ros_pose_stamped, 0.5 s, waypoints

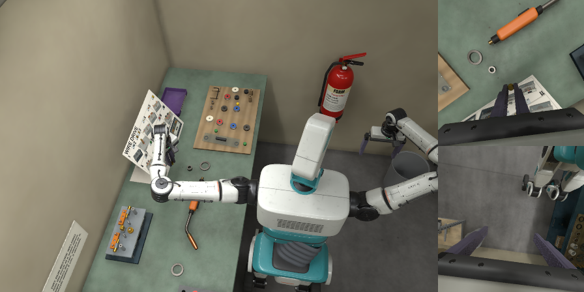R 382 -336 218, 0 0 -100, 0 100 0, 128. L 271 630 114, 1 1 -100, -89 45 0, 16. Base. Camera -609 112 1600, 55 16 -82, 18 -98 -7
right_pose: {position: {x: 0.3818, y: -0.3356, z: 0.2184}, orientation: {x: 0.000, y: -1.000, z: 0.000, w: 0.000}}
right_gripper: {position: 0.1280}
left_pose: {position: {x: 0.2710, y: 0.6304, z: 0.1140}, orientation: {x: -0.524, y: 0.852, z: 0.001, w: 0.005}}
left_gripper: {position: 0.0157}
base: {forward: 0.0000, left: 0.0000, turn_left: 0.000}

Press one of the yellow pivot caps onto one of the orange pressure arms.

right_pose: {position: {x: 0.3818, y: -0.3356, z: 0.2187}, orientation: {x: 0.000, y: -1.000, z: 0.000, w: 0.000}}
left_pose: {position: {x: 0.1031, y: 0.6907, z: 0.1420}, orientation: {x: -0.598, y: 0.802, z: 0.001, w: 0.004}}
left_gripper: {position: 0.0000}
base: {forward: 0.0000, left: 0.0001, turn_left: 0.000}
